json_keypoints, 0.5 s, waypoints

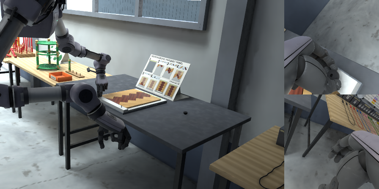R 292 -331 145, 0 0 -100, 100 0 0, 56, tips 15 11 124, 24 82 125, 5 82 125, -11 40 66, -27 38 59. L 308 545 47, 0 0 -100, -4 100 0, 18, tips 16 -31 124, 22 -63 125, 5 -64 126, -12 -42 56, -28 -40 51. Base. Camera 173 -1172 613, 23 92 -30, 97 -22 7
{"right": {"points": [292.2, -330.3, 264.6, 254.0, -330.8, 144.7, 329.9, -330.8, 144.6], "thumb": [15.1, 11.1, 124.0], "index": [23.7, 81.8, 125.3], "middle": [5.0, 82.2, 125.5], "ring": [-11.3, 40.2, 66.0], "little": [-27.1, 37.8, 59.1]}, "left": {"points": [307.8, 544.9, 167.2, 307.5, 563.9, 47.2, 308.9, 526.3, 47.2], "thumb": [15.6, -30.5, 124.2], "index": [21.8, -62.6, 125.3], "middle": [5.0, -63.8, 125.6], "ring": [-11.7, -42.3, 56.0], "little": [-27.6, -39.6, 51.0]}, "base": [0.0, 0.0, 0.000]}

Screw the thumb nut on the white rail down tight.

{"right": {"points": [292.6, -330.3, 264.8, 254.2, -330.5, 144.8, 330.5, -330.6, 144.7], "thumb": [14.7, 11.1, 124.0], "index": [23.3, 81.6, 125.3], "middle": [5.0, 81.6, 125.5], "ring": [-11.4, 40.1, 65.8], "little": [-27.3, 37.8, 58.7]}, "left": {"points": [309.1, 545.2, 168.0, 314.4, 555.4, 48.0, 304.0, 535.3, 48.0], "thumb": [16.0, -44.2, 120.2], "index": [20.9, -53.9, 122.6], "middle": [5.0, -56.9, 122.4], "ring": [-11.6, -42.4, 55.9], "little": [-27.4, -39.7, 50.9]}}
